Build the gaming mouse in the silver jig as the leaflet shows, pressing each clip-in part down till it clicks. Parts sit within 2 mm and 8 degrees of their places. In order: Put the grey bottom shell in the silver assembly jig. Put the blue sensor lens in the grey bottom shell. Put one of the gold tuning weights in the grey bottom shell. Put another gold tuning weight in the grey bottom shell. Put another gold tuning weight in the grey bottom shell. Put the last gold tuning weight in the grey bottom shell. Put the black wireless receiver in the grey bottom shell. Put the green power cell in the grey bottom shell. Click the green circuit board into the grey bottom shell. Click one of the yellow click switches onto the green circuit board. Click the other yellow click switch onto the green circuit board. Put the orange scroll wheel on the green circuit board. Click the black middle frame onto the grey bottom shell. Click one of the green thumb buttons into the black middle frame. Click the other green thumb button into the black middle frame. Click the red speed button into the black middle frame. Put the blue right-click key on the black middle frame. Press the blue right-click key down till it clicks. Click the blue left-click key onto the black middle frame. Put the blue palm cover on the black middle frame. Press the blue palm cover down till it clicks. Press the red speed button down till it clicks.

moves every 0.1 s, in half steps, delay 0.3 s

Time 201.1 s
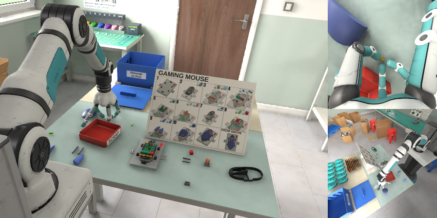C530 R442665502501600500589499454021t500481633i612463629m511515633r489515633l388463629e437541421

hold
Rt500502500m499498500r501498500
Rt500505500m497496500r503496500
Rt500505500r503496500
Rt500505500m496496500r503496500
Rt500505500m496496500r503496500
Rt500505500m497495500r503496500
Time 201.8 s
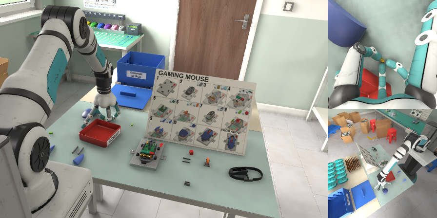C530 R443666502501600500589499454014t500485633i612463629m509512633r491512633l388463629e437541421

Rt500503498m498498498r502498498
Rt500507493i498501502m496494493r505494493l503501503
Rt500506493i495502504r504495493l505502505
Rt500504496i495502504m497497496r503497496
Ri496501503
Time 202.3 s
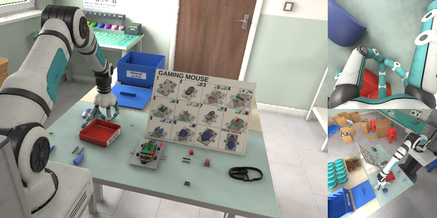C530 R443666502501600500589499454008t500489633i612463630m507510633r493510633l388463630e437541421

Ri494502504m497496497r504496497l502501502
Rt500505496m496496496r504496496
hold
R502492498
R502486498
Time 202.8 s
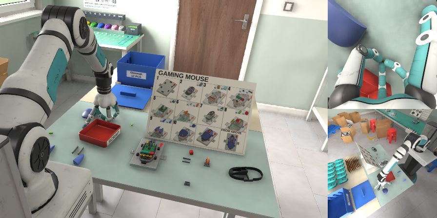C530 R443666503501600500589499454008t500488632i605466635m507510632r493510633l392465634e437541421

R502484498i497501502l501500501
R500480498
R500456496t500507495i498501502m496495495r505495495l502500501
R505430491
R526422474t500508494i497501502m495494495r505494494l501500501
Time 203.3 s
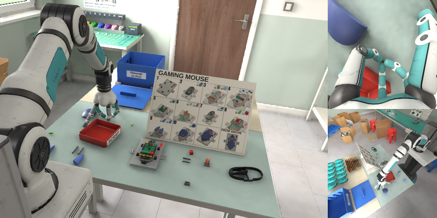C530 R443663503501600500589499454008t500488632i601467638m507510632r493510633l394466635e437539420

R550434449i496501502r506494494l504502503
R574462431t500508493i496501502m494493494r506493493l505502504
R591488419498498500500t500509493i497501502l503501502
R593498419498480500500t500509492i498501502m494493493l503501502
R588498426500458500500t500510492i497501502m493492493r507492492
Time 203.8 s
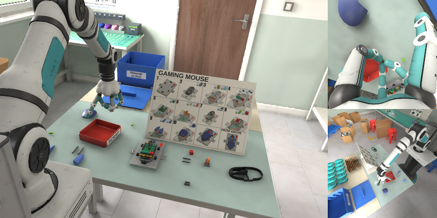C530 R453646493501600500589500454008t500489632i597468640m507510632r493510632l398467638e441525410

R574498435500438500500i497501502m493492492l503501502
R563498444500424500500
R556498451498420500500t500511491i497501501m493491492r508491491l503501502
R552500453498418498500
R550498455500418498500t500512490i497501501m492491491r509490490l503501502
